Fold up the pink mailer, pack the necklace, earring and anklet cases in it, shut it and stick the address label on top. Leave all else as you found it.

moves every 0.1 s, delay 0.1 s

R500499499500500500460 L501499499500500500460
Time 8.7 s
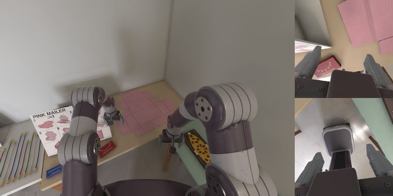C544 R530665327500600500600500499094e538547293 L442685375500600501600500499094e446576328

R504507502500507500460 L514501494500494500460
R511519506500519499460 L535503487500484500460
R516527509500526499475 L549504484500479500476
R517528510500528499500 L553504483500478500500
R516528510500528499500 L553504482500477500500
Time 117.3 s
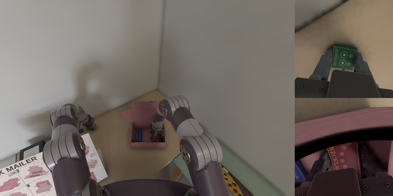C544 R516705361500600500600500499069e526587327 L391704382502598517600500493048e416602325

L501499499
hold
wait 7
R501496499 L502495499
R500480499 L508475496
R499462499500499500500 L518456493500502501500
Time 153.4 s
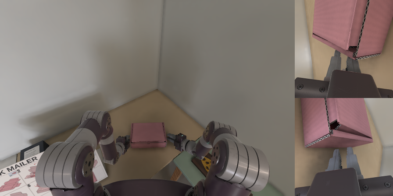C544 R537697359441547566499418557015e566602307 L466696356521560577501579438016e453592313

Le499504527
Le499503528
Le499503528
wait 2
R496499497 L503498498501501499500
R492499496 L506497497
R493499497 L506497498
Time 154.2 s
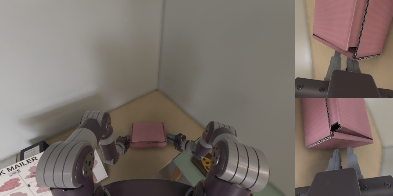C544 R536697359441547566499418557015e565602307 L467696356522560577502579439016e453593313

R495499498 L504499499
hold
L502499499
hold
hold
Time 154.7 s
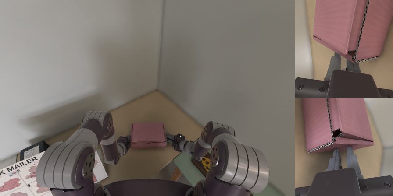C544 R534697358441547566499418557015e564602307 L468695355522560577502579439016e455592313

R496496500496499500500 L503497501496502498500
R496493502492499500500 L503493503492504496500
R495491503488499500500 L503490505488507493500
R495488505485499500500 L504488508485508492500
R495487507482499500500 L504487509483508491500
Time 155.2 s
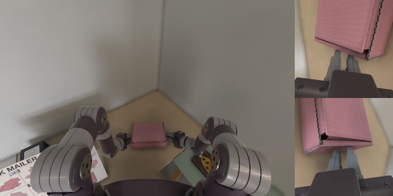C544 R535694360442556559499427568015e563596308 L468692358531568567503570428016e451586313

R494487508481499500500 L504487510483508490500
R494488509481499500500 L504488511482507490500
R494488510481499500500 L504488512482506490500
R494489511481499500500 L504490513482506489500
R495490511482499500500 L503491513482505488500
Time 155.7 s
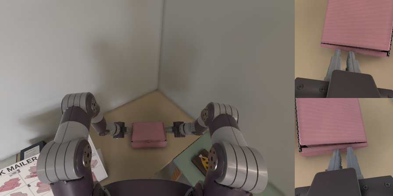C544 R534687366442573536498454589015e561583314 L469685364550578538503542409016e443575318

R496490512482499501500 L503492513482503490500
R496491512482500501500 L502492513482502492500
R497493512483500500500 L503493511483501494500
R497495511485500500500 L503495510486500497500
R497496508489500500500 L503496508489499499500
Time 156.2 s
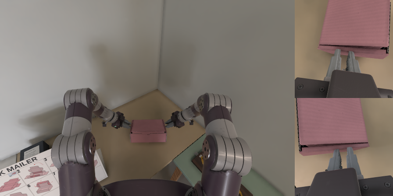C544 R534683373443581511497485599015e559581323 L468682371561578509502510401016e439578327

R497497505493500500500 L502497505492499499500
R497498502496500501500
hold
L503499499
hold
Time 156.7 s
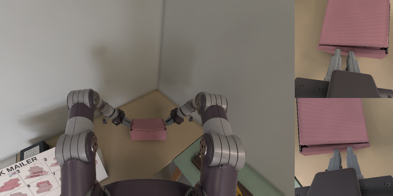C544 R534682375443582502497495600015e559583326 L468681373561579502502501400016e440581329

R498499499
hold
hold
hold
hold
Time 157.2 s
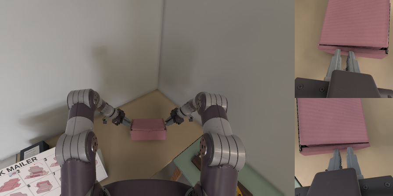C544 R534682375443582503497495600015e559583326 L468681373561579502502501400016e440581329

hold
hold
hold
R497501496 L503501496
R497502493 L503502493
R497504490 L503504490
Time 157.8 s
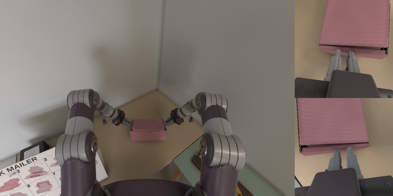C544 R534682374443582503497495600015e559583326 L468681372561579502502501400016e440581329

R497506487 L503506487
R498508486 L503508486
R498509486 L503508486
R498509488 L504508488
R498509489 L504508489
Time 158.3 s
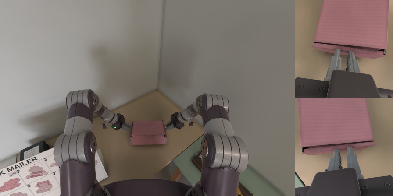C544 R534686368443582503497494600015e559583325 L469685366562579502502501400016e439581329

R499508491500501500500 L501508490499500500500
R500505493 L499506493
R500503495 L500503495
hold
hold
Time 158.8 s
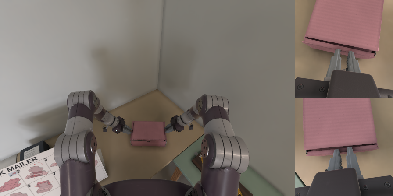C544 R533689366442582504498494600015e559584325 L469689363562579502502500400016e439583329

R500503497
R499501496
R495490491499500500500
R488478485499500501500
R478478483499501502500
R470486480498502503500
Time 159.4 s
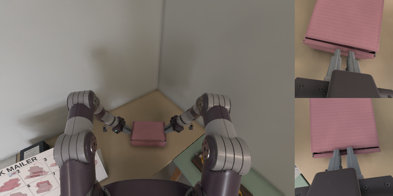C544 R531684362441581503498495600015e558579322 L469689363562579501502500400016e439583329

R467491480497502504500
R469494481497502504500
R476498485498502503500
R483504490499501503500
R490509495
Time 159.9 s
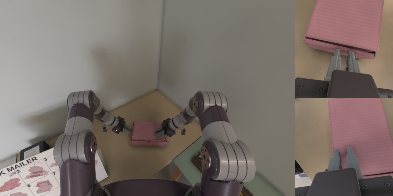C544 R515680353437578502503499600015e550574318 L469689363562579501502500400016e439583329

R495511497
R499506499
hold
R500500499
hold
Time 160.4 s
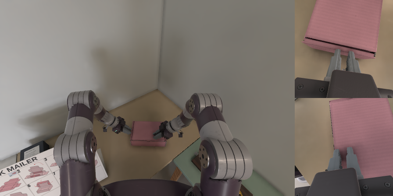C544 R512684352436577502503500600015e548577320 L469689363562579501502500400016e439583329

L499495499500500500514
R500503499 L494476500501500500500
R500507499 L490455500502499501500
R500508499 L488446498505499502500e499460470
R500506499 L487445498509498503500
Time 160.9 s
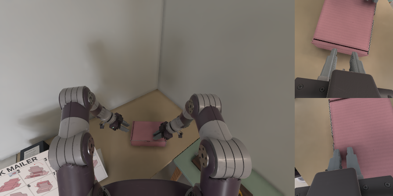C544 R512686352436577502503500600015e548578320 L466675363561579505503503400030e439574325

R500503499 L486445497512498504500
R500502499 L485445498514497505500
R501495500 L484447497515497505500
R504486501 L480448495515497505500
R511480505500503500500 L473451492516497506500
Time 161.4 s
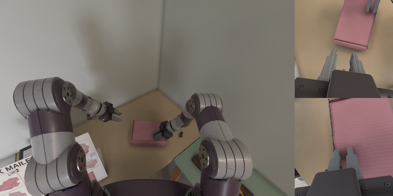C544 R512683352436577502503500600015e548577320 L458644362553580529508529405030e440550302

R520479511500505500500 L467456488517497506500
R530484517500507500500 L460464485516496506500
R538491523500510500500 L454472484516496505500
R541494526500511500500 L451479483515497505500
R542493527500511500500 L450485482514497506500
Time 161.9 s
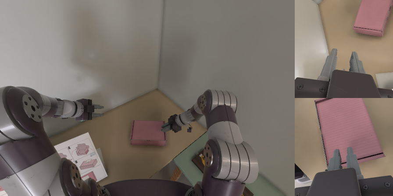C544 R527675362436576511516500599015e556572318 L436624355542571556510558419030e441539279

R542493526500511500500 L449487480513497506500
R542493525500511499500 L449488477513497505500
R542493525500511499500 L449490475513496505500
R539493524500511500500 L451493472513496505500
R524496515501507500500 L454495468512497504500
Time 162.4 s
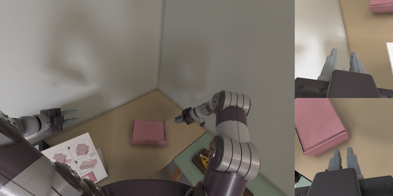C544 R551671376440577523536501593015e568574319 L408618343532558575508577437030e435540271

R508499505 L457497464511497504500
L460500460509497504500
R499499499 L462502458509498503500
L464503457509498503500
L466504456508498503500
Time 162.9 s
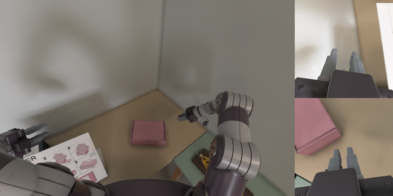C544 R555671378441576526540500592015e572576319 L386617322525544586505588453030e422544265

L467504455507498503500
L466504455508498503500
L466505455508498503500
L469505458507498503500
L481502473505498502500
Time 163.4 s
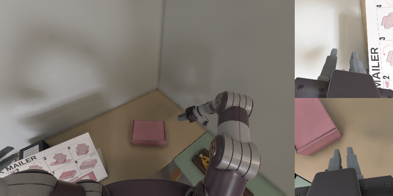C544 R555671378441576526540500592015e572576320 L367620298520532592501594467030e406553253

L494500491502499501500
hold
hold
hold
hold
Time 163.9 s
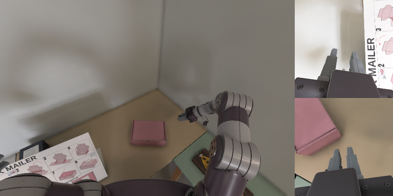C544 R555671378441576526540500592015e571576319 L364620294519530594500595469030e402557249

B500504500
B499514500
L499500499 B498528500
B498542500
B497551500
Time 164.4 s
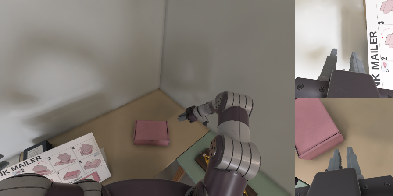C544 R554671378440576526540500592015e571576320 L363619293518530594500595469030e402557249

B497556500
B497556500
B497551500
B498542500
B498530500
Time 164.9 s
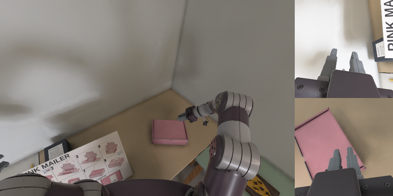C544 R556671378441577526540500592015e575576320 L365621293519530594501595469030e406557249

B499516500
hold
hold
hold
hold
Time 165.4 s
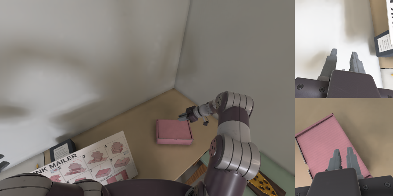C544 R555671378441576526540500592015e571576320 L364620293519530594500595469030e402556249

hold
hold
hold
hold
L501522500503500500500
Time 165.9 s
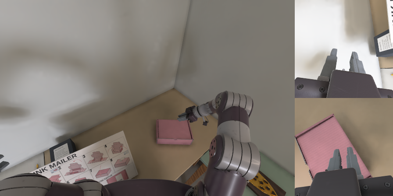C544 R555671378441576526540500592015e572576320 L364620293519530594500595469030e402557249

L500545500507499499500
L500554500508499498500
L501554500507499498500
L504553502506499499500
L507552503505499500500
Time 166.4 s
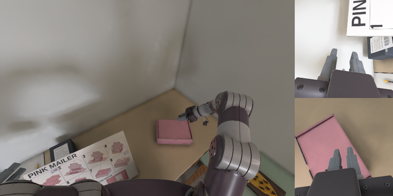C544 R555671379441576526540500592015e572576320 L364645294519518597503598481030e390574245

L509552504505499499500
L509552505504499499500
L510548508503499500500
L512542510503500500500
L512533509502500499500
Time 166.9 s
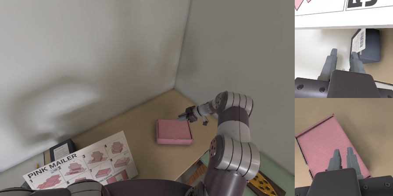C544 R555671379441576526540500592015e572576320 L369673297519508598504599491030e381601244

L510523507502499499500
L506511504
hold
hold
L501499499
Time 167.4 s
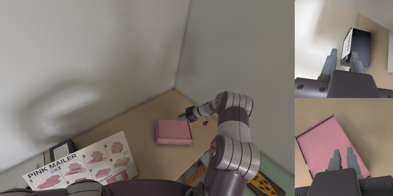C544 R555671378441576526540500592015e572576320 L372682300519506598505600493030e379613246

hold
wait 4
R501499499500500500484 L503504507
L505508515
L504507517
R500500500 L504504514
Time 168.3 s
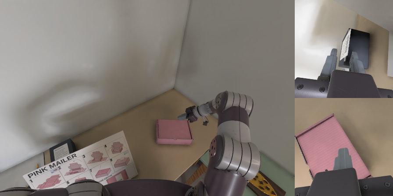C544 R555671378441576526540500592000e572576320 L373684304519506598505600493030e379614248

L504502512
L503501511
L502501506
L501500502
hold
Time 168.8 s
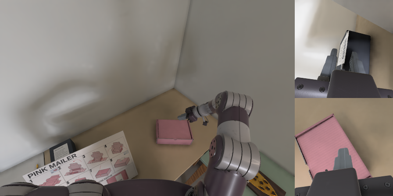C544 R555671378441576526540500592000e572576320 L374686310519506598505600493030e379616253

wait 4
R502500499
hold
hold
hold
L501499499499500501470
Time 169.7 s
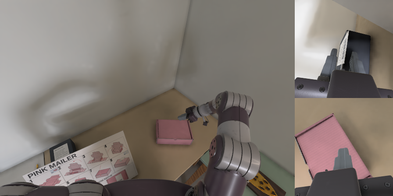C544 R555671378441576526540500592000e572576320 L374686310518506598505600493030e379616254

hold
L501499499500500500500
hold
hold
hold
L501497499499500499500
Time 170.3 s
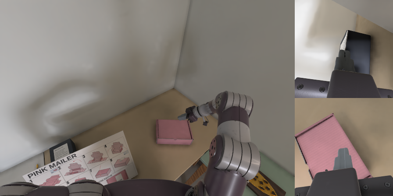C544 R555671378441576526540500592000e572576320 L374685310518506598504600493000e379615254

L501491498497500498500
L502485496496500498500
L502481495497500499500
L500478495498500499500
L496475495499500499500
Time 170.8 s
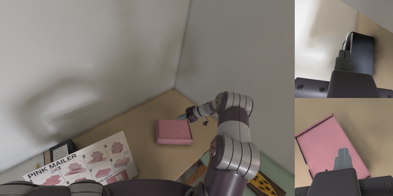C544 R555671378441576526540500592000e572576320 L374680309518510598507599488000e379608253

L489472489499500499500
L481469479
L479465474
L481461476500501501500
L487456481
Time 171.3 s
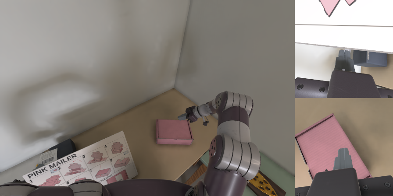C544 R555671378441576526540500592000e572576320 L367664301517512598509599486000e382594248

L493452487499501501500
L497450492498500501500
L500450494498500501500
L502450495498501501500
L503450496496501501500
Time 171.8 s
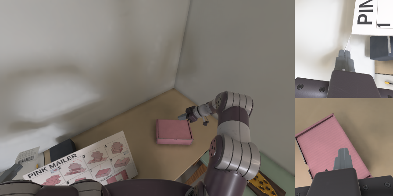C544 R555671378441576526540500592000e572576320 L363638294517516597507598482000e391573246

L503461498
L502481499499501500500
R500499500
hold
hold
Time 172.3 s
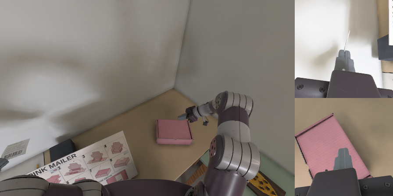C544 R555671378441576526540500592000e571576320 L363623293518521596506597478000e399561247

hold
L519495516499502500500
L537490532497504500500
L544488537497505500500
L544488536497505500500
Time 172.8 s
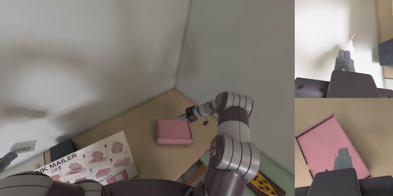C544 R555671379441576526540500592000e572576320 L371621301521523595505597476000e404557252

L544489535497506500500
L544490534497506500500
L544491533497505500500
L546492532497505501500
L547493531497505501500
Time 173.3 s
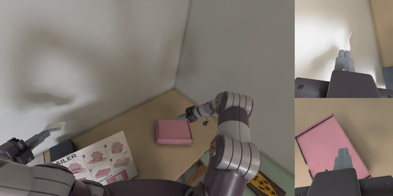C544 R555671379441576526540500592000e572576320 L395616321529528591502595470000e420546263

L548494529497505500500
L549495527497505500500
Re500500499 L549496526497505500500e527489505
L550497526497505501500
L550498525497504501500
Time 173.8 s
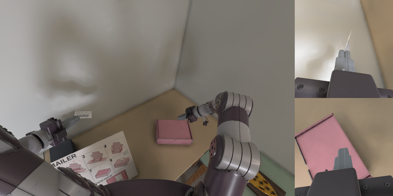C544 R555672378441576526540500592000e571576319 L421614338537534586498593464000e437541267

L550499523497504500500
L551500521497505500500
L552502519498505501500
L553504517499505500500
L554506514499505500500
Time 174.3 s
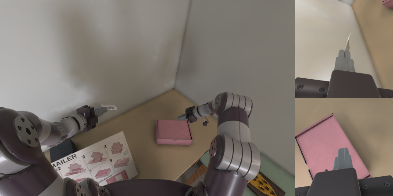C544 R555672378441576526540500592000e571577319 L450615352543540581493591459000e447539267

L555508511499505500500
L555510508500505500500
R501499499 L554512505501505499500
R507497499 L554513503501505499500
R514494498 L555514502501505499500
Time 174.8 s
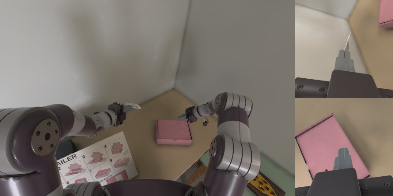C544 R555672378441576526540500592000e571577319 L480620358550540577490591459000e452542273

R518493498 L555516501501506499500
R518493498 L554519500502506499500
R518493498500501500500 L552522499502506498500
R516493499 L549525498503506497500
R509496499 L547530496504506496500
